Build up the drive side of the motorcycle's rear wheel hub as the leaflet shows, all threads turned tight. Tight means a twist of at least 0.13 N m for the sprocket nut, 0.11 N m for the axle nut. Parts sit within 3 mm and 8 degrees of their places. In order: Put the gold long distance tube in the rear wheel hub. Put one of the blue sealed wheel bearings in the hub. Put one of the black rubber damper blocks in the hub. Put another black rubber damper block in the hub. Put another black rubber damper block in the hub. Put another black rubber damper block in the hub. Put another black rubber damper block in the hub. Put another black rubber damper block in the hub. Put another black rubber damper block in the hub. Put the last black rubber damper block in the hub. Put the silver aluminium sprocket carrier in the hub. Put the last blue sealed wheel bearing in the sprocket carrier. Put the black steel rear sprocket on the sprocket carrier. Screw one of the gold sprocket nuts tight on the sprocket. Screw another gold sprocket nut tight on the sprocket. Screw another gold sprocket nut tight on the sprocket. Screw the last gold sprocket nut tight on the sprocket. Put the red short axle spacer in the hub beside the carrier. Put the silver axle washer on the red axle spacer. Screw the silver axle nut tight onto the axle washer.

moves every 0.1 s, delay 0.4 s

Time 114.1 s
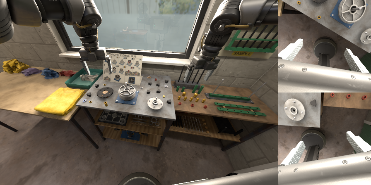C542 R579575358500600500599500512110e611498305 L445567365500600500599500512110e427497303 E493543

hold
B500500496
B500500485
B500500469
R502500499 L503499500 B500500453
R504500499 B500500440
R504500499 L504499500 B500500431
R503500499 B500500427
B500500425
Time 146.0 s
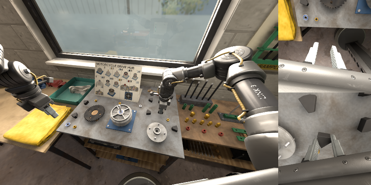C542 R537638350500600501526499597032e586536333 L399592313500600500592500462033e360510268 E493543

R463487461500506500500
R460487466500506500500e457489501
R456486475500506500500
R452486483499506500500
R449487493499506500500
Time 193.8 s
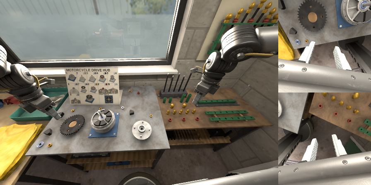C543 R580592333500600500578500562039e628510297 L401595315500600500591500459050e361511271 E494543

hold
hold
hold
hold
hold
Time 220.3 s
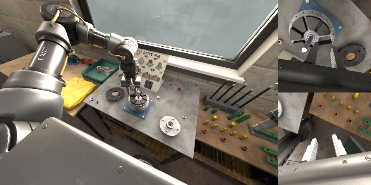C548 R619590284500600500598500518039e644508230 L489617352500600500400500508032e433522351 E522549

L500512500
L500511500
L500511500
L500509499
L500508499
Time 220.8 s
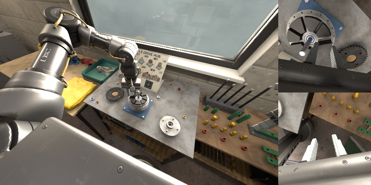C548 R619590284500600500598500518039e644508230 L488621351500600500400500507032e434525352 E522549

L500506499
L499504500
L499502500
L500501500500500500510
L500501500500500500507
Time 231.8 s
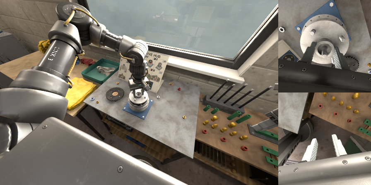C548 R619590284500600500598500518039e644508230 L499620350499600500405499470045e445522351 E522549

hold
hold
hold
L500490500
L499478500500500500486
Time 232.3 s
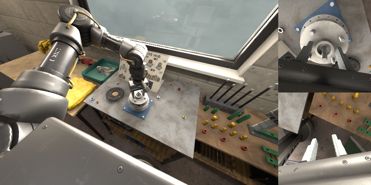C548 R619590285500600500598500518039e644508230 L499622350500600500405500470060e445523352 E522549

L494464502
L485459505
L470469511
L456484517e457490492
L447501520499499500500e453501494
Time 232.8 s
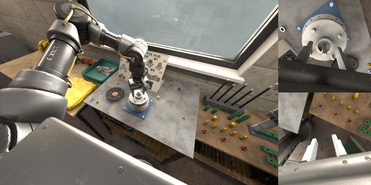C548 R619590284500600500598500518039e644508230 L498612351500600500405500470046e443519350 E522549

L447509521e453506494
L447514520500499500500
L448514518
L447514516
L446514513
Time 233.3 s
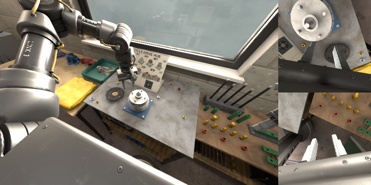C548 R619590284500600500598500518039e645508230 L478607358500600500405500469046e423515347 E522549

L445515510500499501500
L444515508e460514484
L444515505e458512480
L444514502501499500500
L445514499
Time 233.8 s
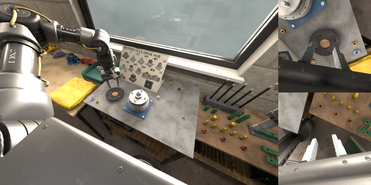C548 R619590284500600500598500518039e644508230 L452615366500600500405500468046e401523342 E522549

L445516498
L445520498e464527475
L450524498e469529477
L457532498e477528482
L466538498500499501500e486527489
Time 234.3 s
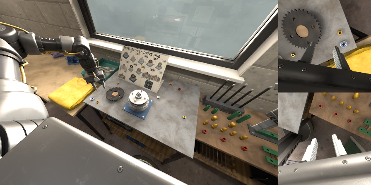C548 R619590284500600500598500518039e644508230 L424622367500600500406500467046e381531331 E522549

L480537499e492523495
L492529500e498517500
L499516500
L501506500
hold
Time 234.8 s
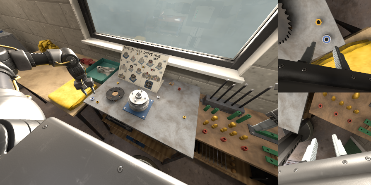C548 R620590285500600500598500518039e645508230 L406638366500600500406500467046e371544323 E522549

hold
hold
L501503498
L502506496
L502512496
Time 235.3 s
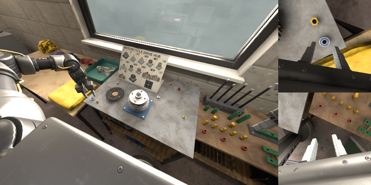C548 R619590285500600500598500518039e644508230 L405642366499600500406500466046e371547324 E522549

L501515499e500510502
L500514500
L500510500
L500505501
L500503500
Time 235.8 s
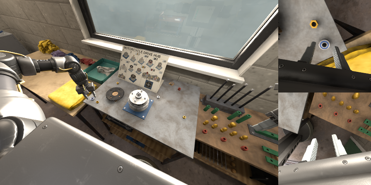C548 R619590285500600500598500518039e644508230 L406646365499600500406499466046e371548324 E522549

hold
hold
L500499500500500500460
L500499500500500500460
L500500500500500500460
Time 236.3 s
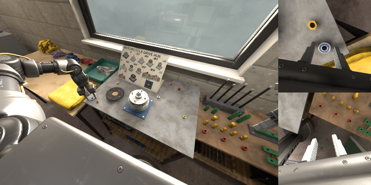C548 R619590285500600500598500518039e644508230 L406649365499600500406499466046e372550325 E522549

L500500500500500500463
hold
hold
hold
hold
L501497499
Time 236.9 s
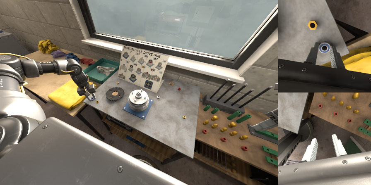C548 R619590284500600500598500518039e644508230 L406649365499600500406500466030e372550325 E522549

L503494499
L513487498
L524482496
L535477495
L542474494
L547473493
L550472492
L550472492e530480523
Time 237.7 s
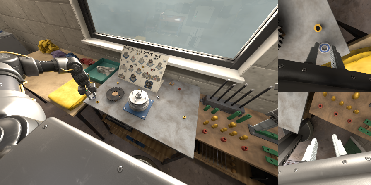C548 R620590284500600500598500518039e645508230 L412643364499600500406500466030e374548327 E522549

L550473492e534473523
L552472492e536470522
L552472491e538472520
L551472492e542471518
L551472492e543469515
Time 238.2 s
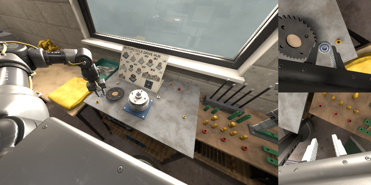C548 R619590284500600500598500518039e644508230 L438629360499600500406499466030e387539337 E522549

L551473492e544472513
L551473492e544478511
L551473492e546474507
L552474492500500499500e548469502
L552476492e549472500
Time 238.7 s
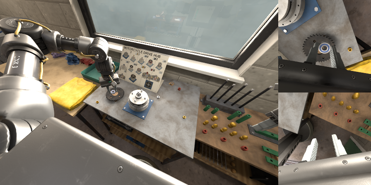C548 R619590284500600500598500518039e644508230 L460616356499600500406499466030e408525346 E522549

L551481492e547481500
L545490493
L537498495
L523506496
L512510498
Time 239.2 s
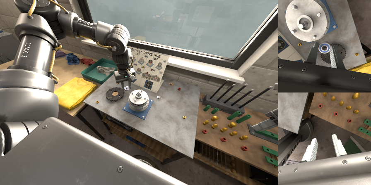C548 R619590284500600500598500518039e644508230 L486604353500600500406500466030e431513347 E522549

L504511499
L500507500
L499503500
hold
hold
